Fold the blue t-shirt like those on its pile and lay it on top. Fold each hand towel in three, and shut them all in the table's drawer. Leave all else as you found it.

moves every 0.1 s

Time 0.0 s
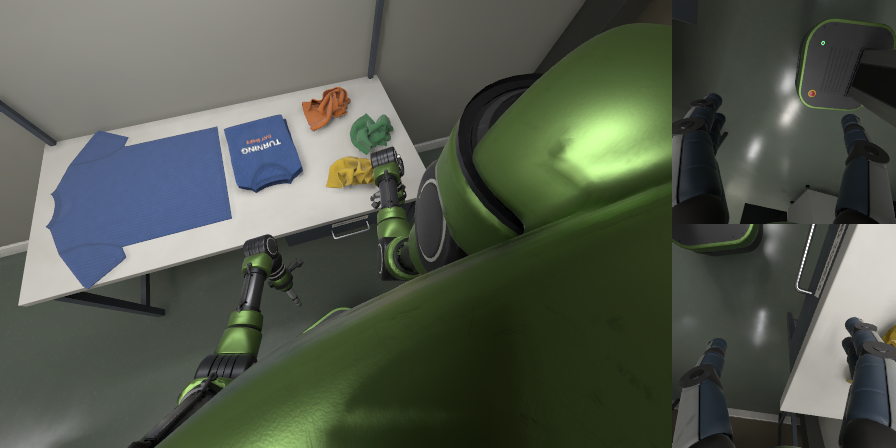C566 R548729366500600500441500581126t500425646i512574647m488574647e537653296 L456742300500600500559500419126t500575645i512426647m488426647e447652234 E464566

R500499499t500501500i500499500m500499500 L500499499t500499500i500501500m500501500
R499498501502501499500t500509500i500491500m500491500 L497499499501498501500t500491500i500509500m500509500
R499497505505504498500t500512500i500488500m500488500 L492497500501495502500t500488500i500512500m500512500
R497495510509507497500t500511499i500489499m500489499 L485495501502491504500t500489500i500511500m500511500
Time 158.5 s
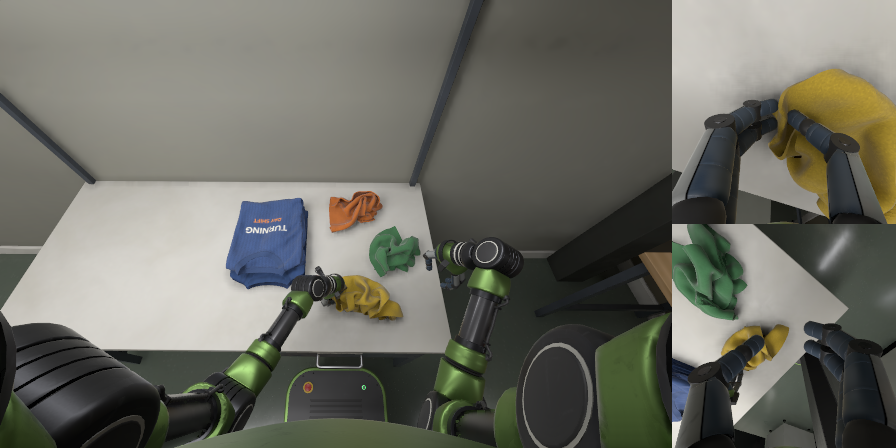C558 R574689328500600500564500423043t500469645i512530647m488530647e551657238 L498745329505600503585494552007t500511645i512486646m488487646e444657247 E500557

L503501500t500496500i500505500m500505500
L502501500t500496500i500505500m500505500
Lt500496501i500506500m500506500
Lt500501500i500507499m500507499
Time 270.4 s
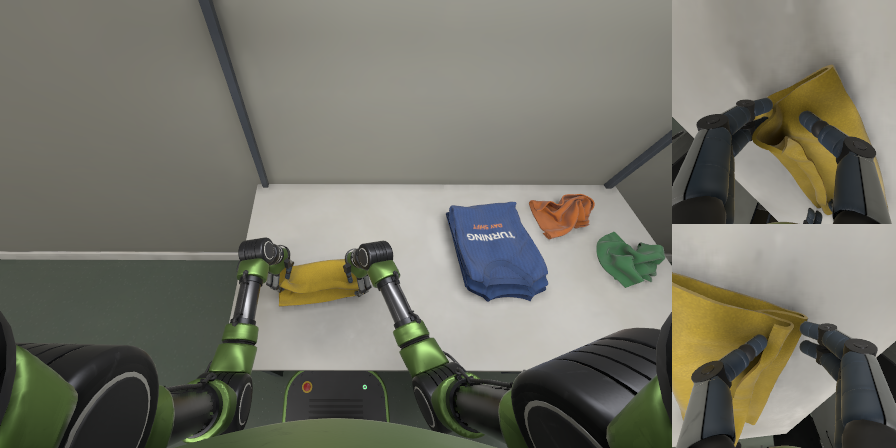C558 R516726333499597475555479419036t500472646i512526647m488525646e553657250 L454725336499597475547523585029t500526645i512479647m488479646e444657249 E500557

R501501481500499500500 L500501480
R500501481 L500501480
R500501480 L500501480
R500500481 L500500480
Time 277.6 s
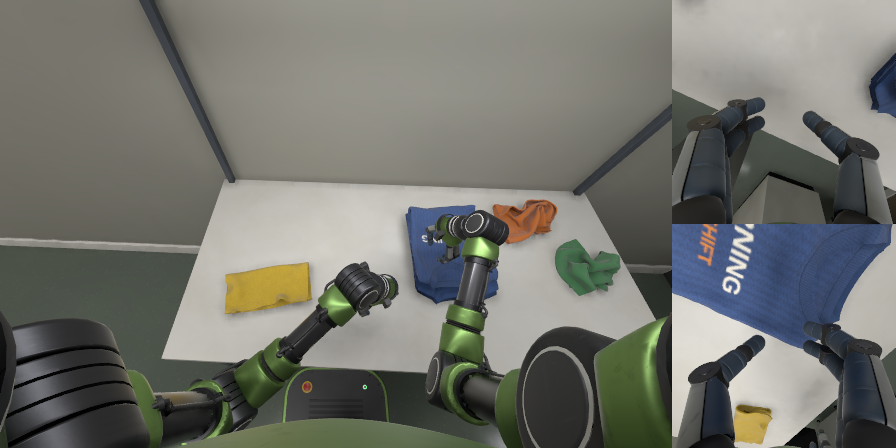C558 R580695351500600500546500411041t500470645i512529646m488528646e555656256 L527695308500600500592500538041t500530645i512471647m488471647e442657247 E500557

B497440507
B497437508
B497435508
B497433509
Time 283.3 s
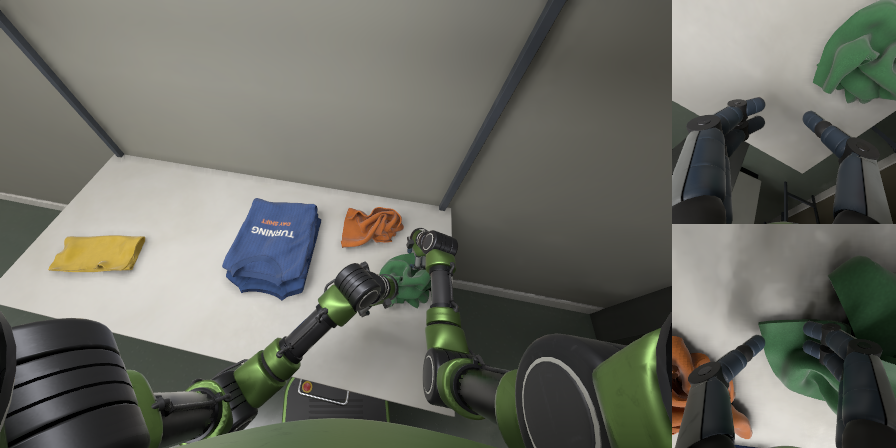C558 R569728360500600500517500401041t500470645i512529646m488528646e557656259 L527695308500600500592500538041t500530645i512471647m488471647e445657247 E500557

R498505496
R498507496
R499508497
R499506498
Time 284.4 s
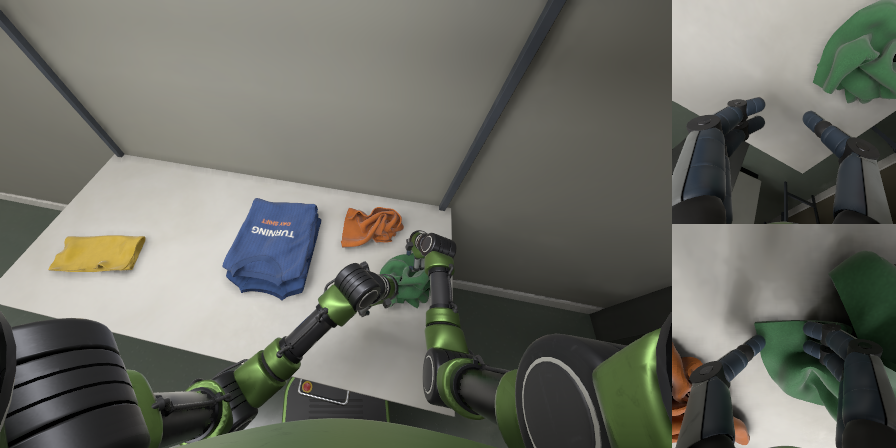C558 R569731359500600500517500401041t500470646i512529647m488529646e557656259 L527695308500600500592500538041t500530645i512471647m488471647e445657247 E500557

R500503498t500506500i500496501m500496501
Ri500495500
Ri500494500m500495500
Rt500506500i500494500m500495500
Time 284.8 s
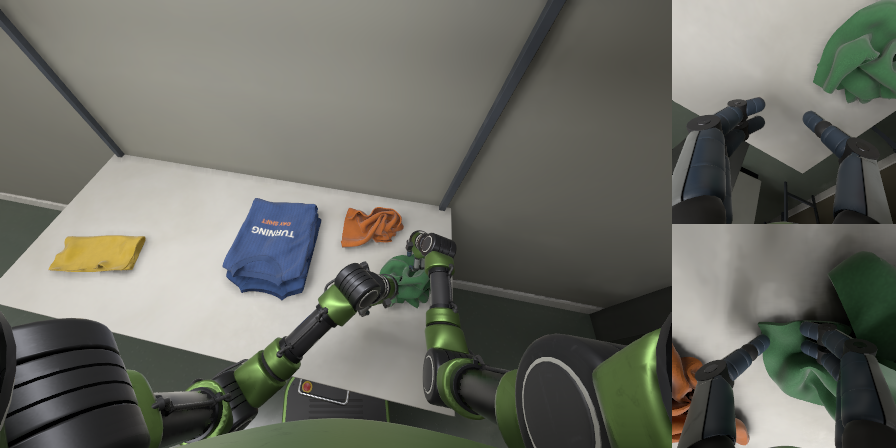C558 R569731359500600500517500401032t500476646i512525647m488525647e557656259 L527695308500600500592500538041t500530645i512471647m488471647e445657247 E500557

R499503498t500506500i500495500m500495500
Rt500506500i500495500m500495500
Rt500506500i500495500m500495500
Rt500506500i500495500m500496500
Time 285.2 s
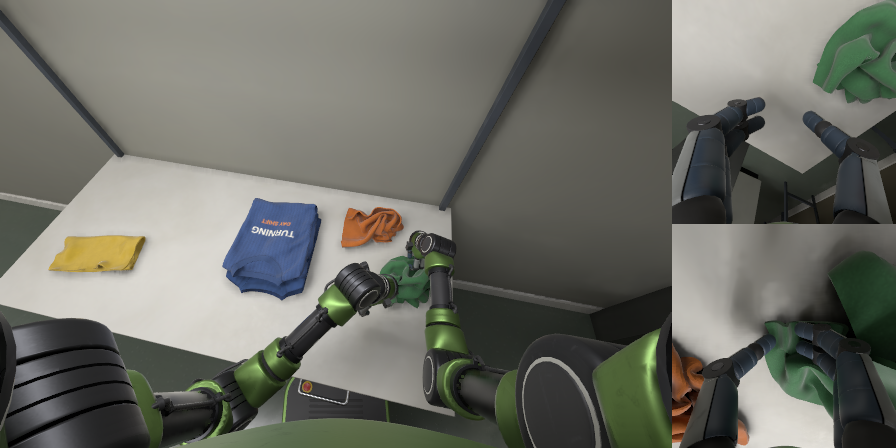C558 R569731359500600500517500401019t500483646i512519646m488520646e557656259 L527695308500600500592500538041t500530645i512471647m488471647e445657247 E500557

Rt500506500i500495500m500496501
Rt500506500i500495500m500496501
Rt500506499i500495500m500496500
Rt500506500i500495500m500495500
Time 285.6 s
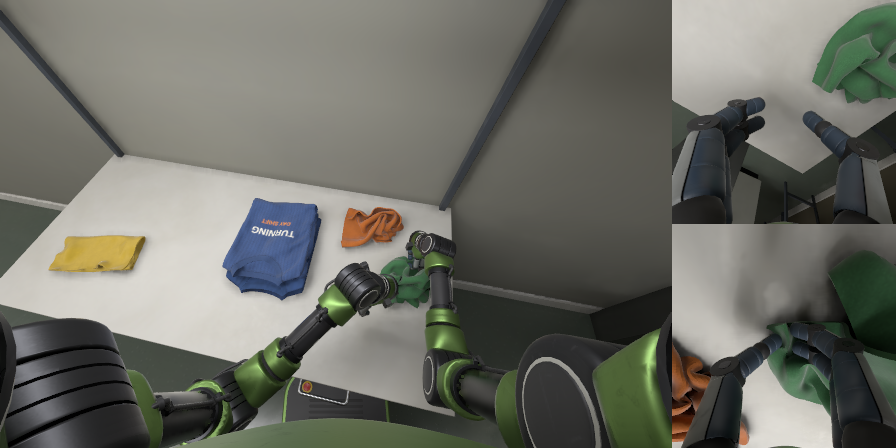C558 R569731359500600500517500401008t500490646i512514647m488516646e557656259 L527695308500600500592500538041t500530645i512471647m488471647e445657247 E500557

Rt500505500i500495500
Rt500505500i500495500m500496500
Rt500501499i500494500m500495500
hold
Ri500499499m500494500
Rm500494500
Ri500497499m500499499
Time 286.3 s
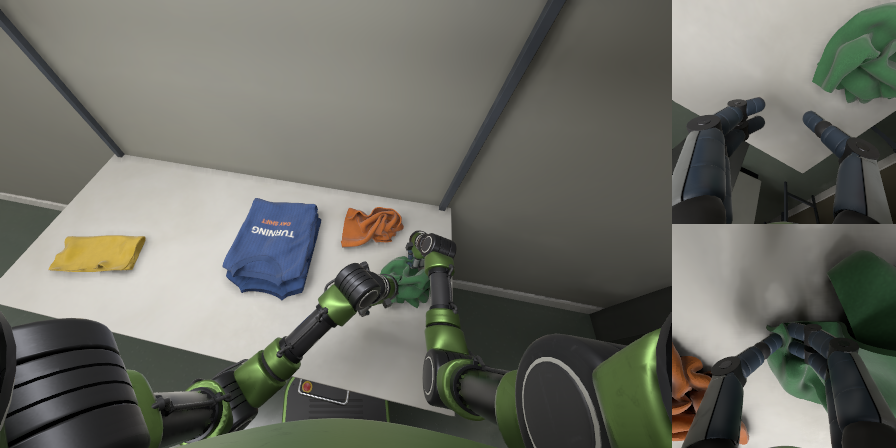C558 R569731359500600500517501401005t500489646i512512647m488511647e557656259 L527695308500600500592500538041t500530645i512471647m488471647e445657247 E500557

Rt500513494i500489496m500491496
Rt500523488i500481492m500483492
Rt500529482i500476488m500478489
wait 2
R500503497i500477489
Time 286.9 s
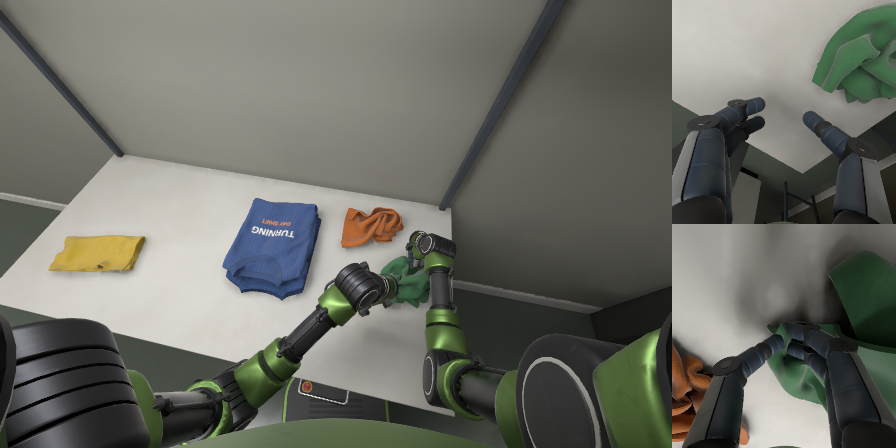C558 R569731359500600501517501401001t500492645i512510646m488509645e557656259 L527695308500600500592500538041t500530645i512471647m488471647e445657247 E500557

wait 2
R500503497
R500503496
hold
R500503496
R500503496
hold
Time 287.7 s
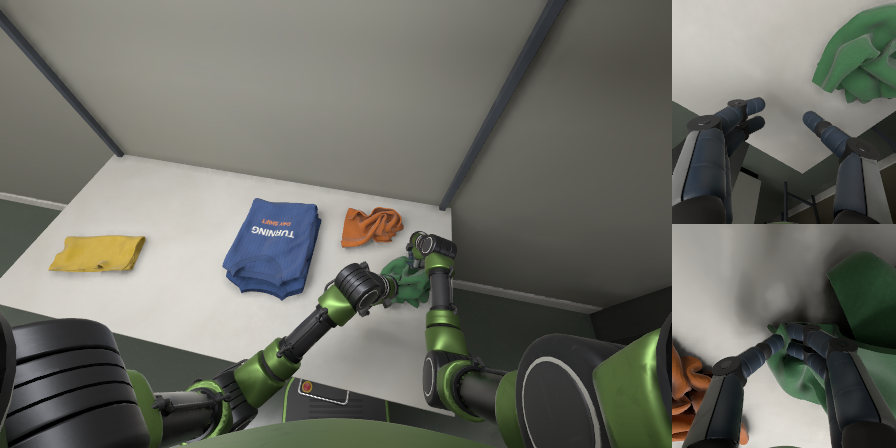C558 R569731358500600501517501401001t500492645i512510646m488509645e557656258 L527695308500600500592500538041t500530645i512471647m488471647e445657247 E500557

R500503496
R500503496
R500503495
hold
hold
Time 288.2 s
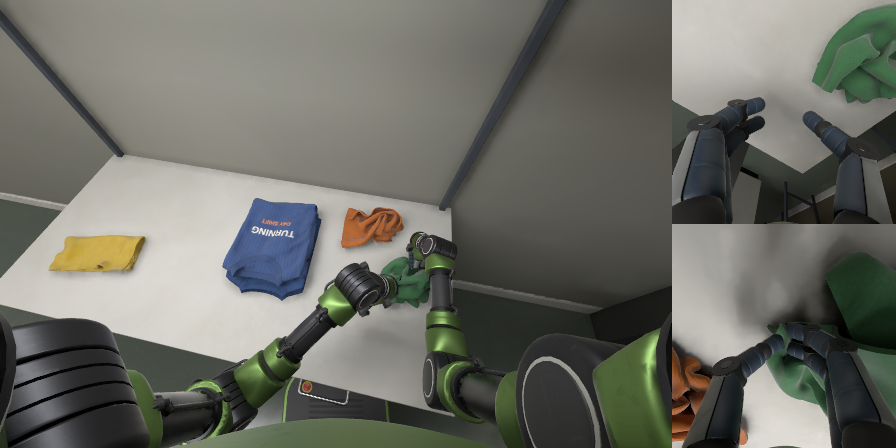C558 R569731358500600501517501401000t500492645i512510646m488509645e556656257 L527695308500600500592500538041t500530645i512471647m488471647e445657247 E500557

hold
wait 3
R499499496 L495499502500499499500t500509500i500491500m500492500
R499495496 L489498504500497497500t500517500i500483500m500483500
R499488495499499500500 L481497508499495495500t500517500i500482500m500482500
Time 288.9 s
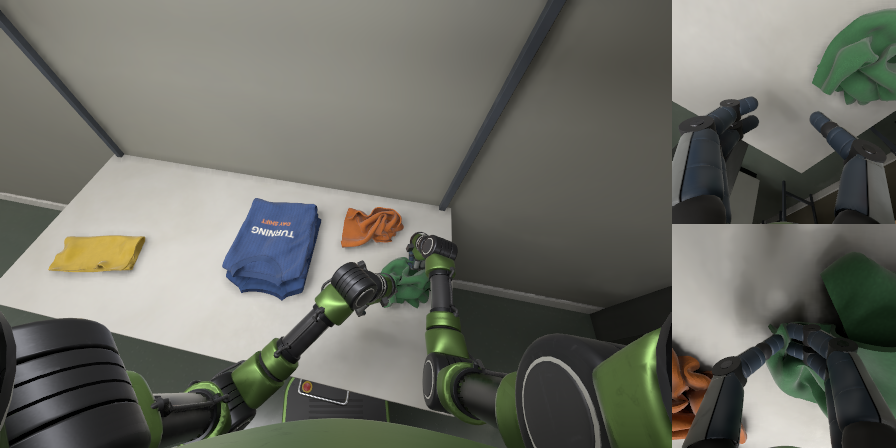C558 R569730357500600501517501401000t500492645i512510646m488509645e556656257 L525695309502600500592498540064t500541646i512460647m488461647e444657246 E500557

R498481496 L474496511499494493500i500488500
R498474495 L467495515498492491500t500505500
R498469495500499499500 L461494518498491489500
R498466494500498500500 L458494520498490488500
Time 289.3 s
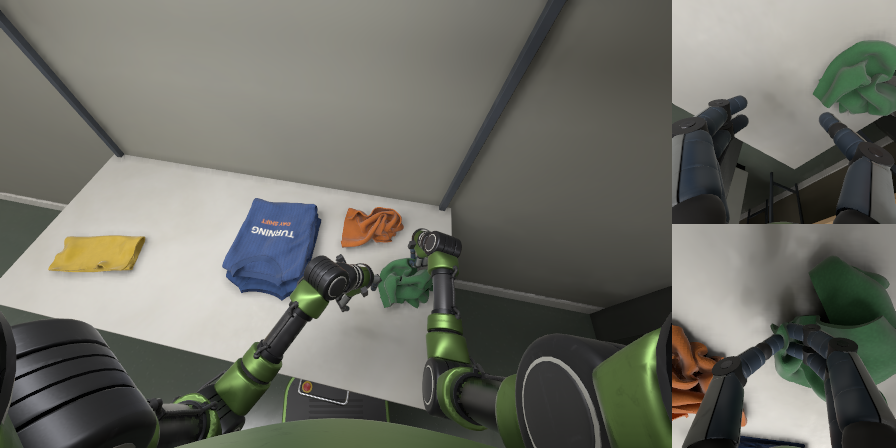C558 R569721356500600500518500402000t500492645i512510646m488509645e556657254 L514693314513599498587490549079t500549646i512452647m488452647e440657241 E500557

R498466494 L456494521498489488500
R498466494500498500500 L457494521498489488500
R498465494 L457493521498489488500
R497463495 L457494521498489488500
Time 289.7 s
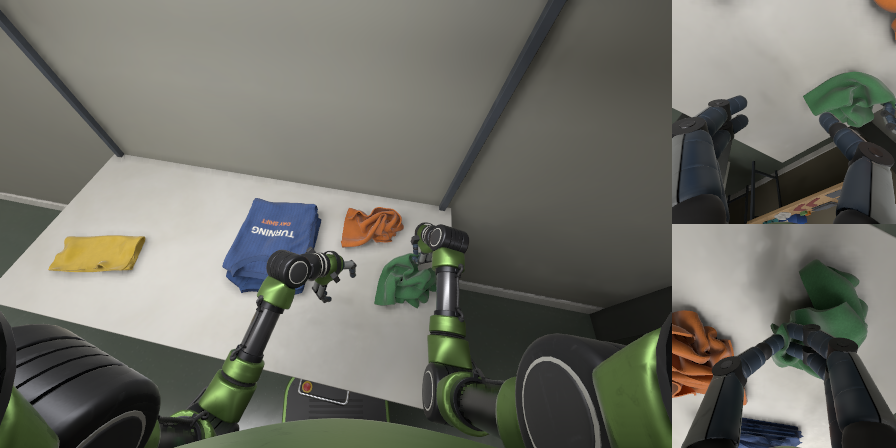C558 R568710354500600501520500402000t500492644i512510646m488509645e555657252 L500691322528596498577479560080t500549646i512452647m488452647e439656234 E500557

R496460495500499500500 L457494521498489488500
R494457496500498500500 L458495521497489488500
R494454497 L461496521497489488500
R493453499502498500500 L465497520496490487500
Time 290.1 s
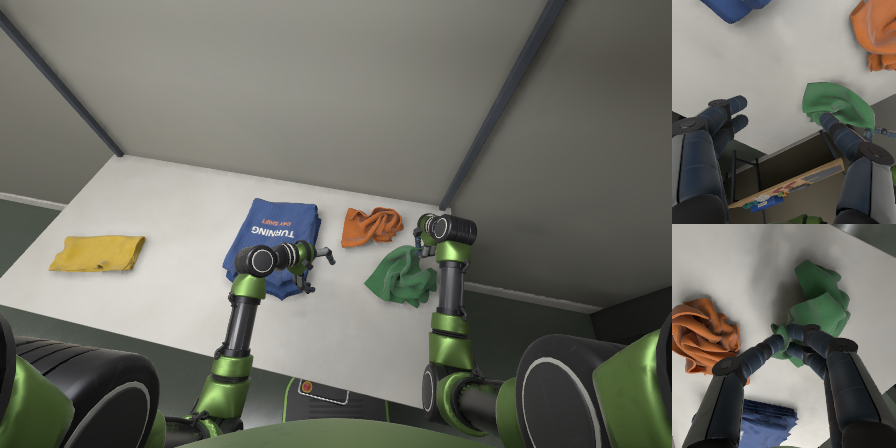C558 R567695353500600501522501402000t500492644i512510646m488509645e555657252 L487689329542591499565471570080t500549646i512452647m488452647e442656232 E500557

R492453500504497500500 L468498519495491487500
R491453501505497500500 L471498518494492487500
R491453501506497500500 L474498517493493487500
R491453502505497500500 L476498516494493487500
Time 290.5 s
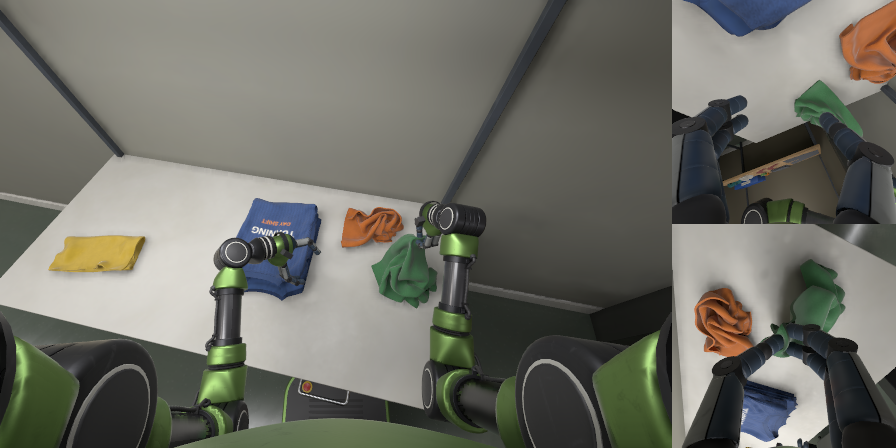C558 R564679354500600507525507403000t500492644i512510646m488509645e555657253 L477688336556583497553467578080t500549646i512452647m488452647e444657237 E500557

R491453502505497500500 L478499515494493488500
R490453502505498500500 L479499515494493488500
R490453502505498500500 L480500515494494489500
R490452502505498500500 L480500514494494488500
